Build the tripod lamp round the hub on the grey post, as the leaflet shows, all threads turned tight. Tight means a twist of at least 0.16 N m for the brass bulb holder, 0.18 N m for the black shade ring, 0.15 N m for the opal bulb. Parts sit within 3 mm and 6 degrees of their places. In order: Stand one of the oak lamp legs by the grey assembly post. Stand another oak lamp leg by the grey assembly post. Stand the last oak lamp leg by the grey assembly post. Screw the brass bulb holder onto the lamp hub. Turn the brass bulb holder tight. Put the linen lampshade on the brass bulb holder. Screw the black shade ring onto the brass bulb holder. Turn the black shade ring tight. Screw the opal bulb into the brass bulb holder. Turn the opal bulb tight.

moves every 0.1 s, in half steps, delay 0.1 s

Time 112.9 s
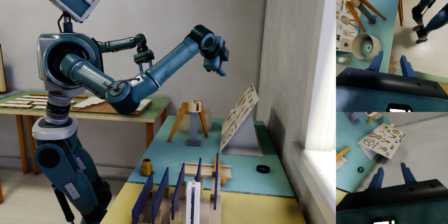C515 R553527530547543577519410539048e467547471 L469561686519584450408533521048e384530712

R499430549558496505500e498502499
R502424539563498509500e498500499
R507424526565500514500e499496497
R515426510567504521500e499498497
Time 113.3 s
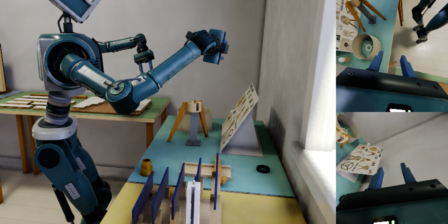C515 R553514539545511589521402502048e467546471 L469561686519584450408533521048e384530712

R523430496567508525500e498504499
R534440483568510530500e498502499
R545456470570512537500e497498497
R555474461569516543500e498502499
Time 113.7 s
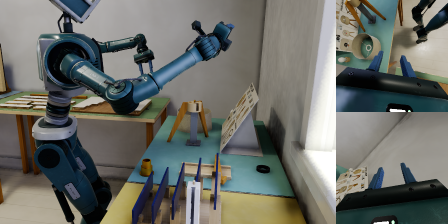C515 R558499539551475582536420453048e467546471 L469561686519584450408533521048e384530712

R559496462568516551500e501504503
R561520474568514557500e504504506
R557542491565510565500
R546566513561506570500
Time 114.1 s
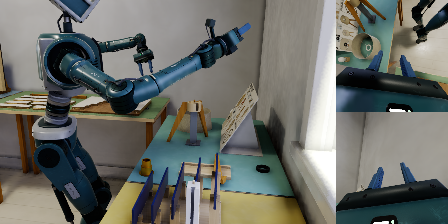C515 R572499530575461553549480415048e468546472 L469561686519584450408533521048e384530712

R532582529558506573500
R520600537553506575500e512512519
R510608529546508577500e511508517
R504612512540512577500
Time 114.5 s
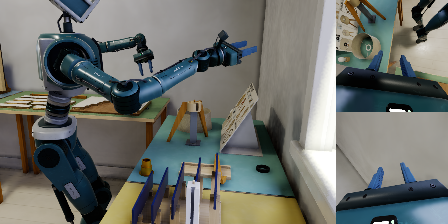C515 R579518536592489537538544419048e470548476 L469561686519584450408533521048e384530712

R498606489536518575500
R490598469532524574500
R483586455529526571500
R474578450527528566500e499482491
